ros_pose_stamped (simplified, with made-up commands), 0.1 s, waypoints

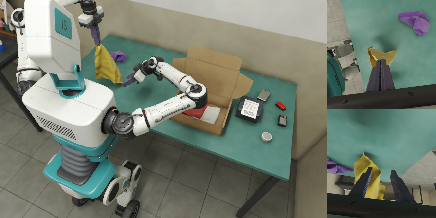R 415 -13 119, -5 72 -70, -100 -8 0, 50. L 433 141 319, 0 0 -100, 100 -2 0, 2. Base. Camera -360 -579 1018, 58 25 -77, 40 -91 1
right_pose: {position: {x: 0.4148, y: -0.0130, z: 0.1195}, orientation: {x: -0.675, y: 0.626, z: 0.286, w: 0.265}}
right_gripper: {position: 0.0503}
left_pose: {position: {x: 0.4333, y: 0.1408, z: 0.3188}, orientation: {x: -0.715, y: -0.699, z: 0.000, w: 0.001}}
left_gripper: {position: 0.0024}
base: {forward: 0.0000, left: 0.0000, turn_left: 0.000}

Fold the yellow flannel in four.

right_pose: {position: {x: 0.4158, y: -0.0103, z: 0.1215}, orientation: {x: -0.664, y: 0.618, z: 0.309, w: 0.287}}
left_pose: {position: {x: 0.4310, y: 0.1310, z: 0.3368}, orientation: {x: -0.694, y: -0.720, z: 0.000, w: 0.001}}
left_gripper: {position: 0.0000}
base: {forward: 0.0003, left: 0.0000, turn_left: 0.000}
